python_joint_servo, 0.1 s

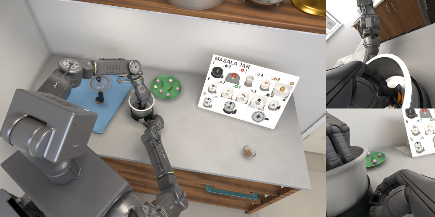R joints 29 5 -65 75 -11 -40 109, 525 131 24, 18 68 -71, 97 -25 0, 16, tips 13 23 104, 20 51 105, 5 52 105, -8 36 47, -18 35 43. L joints 73 38 -98 60 127 -68 -99, 537 208 83, 0 -1 -100, 29 96 -1, 17, tips 13 -25 105, 21 -55 105, 6 -54 105, -8 -35 47, -19 -35 43. Torso joints 796. Base. Camera 43 -269 1082, 45 31 -83, 62 -78 5
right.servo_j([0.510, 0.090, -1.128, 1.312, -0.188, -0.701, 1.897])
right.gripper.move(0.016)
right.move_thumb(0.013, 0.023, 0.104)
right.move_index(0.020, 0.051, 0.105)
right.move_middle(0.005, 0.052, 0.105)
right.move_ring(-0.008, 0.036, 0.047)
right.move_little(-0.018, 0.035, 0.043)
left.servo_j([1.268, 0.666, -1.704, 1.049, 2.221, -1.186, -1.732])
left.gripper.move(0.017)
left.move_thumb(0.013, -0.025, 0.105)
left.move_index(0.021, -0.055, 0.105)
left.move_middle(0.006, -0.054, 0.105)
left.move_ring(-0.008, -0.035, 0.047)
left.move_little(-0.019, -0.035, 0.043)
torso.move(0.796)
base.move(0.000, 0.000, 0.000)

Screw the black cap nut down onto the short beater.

right.servo_j([0.509, 0.091, -1.127, 1.315, -0.189, -0.702, 1.898])
right.gripper.move(0.001)
right.move_thumb(0.016, 0.041, 0.098)
right.move_index(0.019, 0.042, 0.102)
right.move_middle(0.004, 0.043, 0.101)
right.move_ring(-0.008, 0.037, 0.047)
left.servo_j([1.270, 0.665, -1.706, 1.050, 2.218, -1.191, -1.729])
left.gripper.move(0.002)
left.move_thumb(0.014, -0.045, 0.098)
left.move_index(0.018, -0.043, 0.102)
left.move_middle(0.005, -0.045, 0.101)
left.move_little(-0.018, -0.034, 0.044)
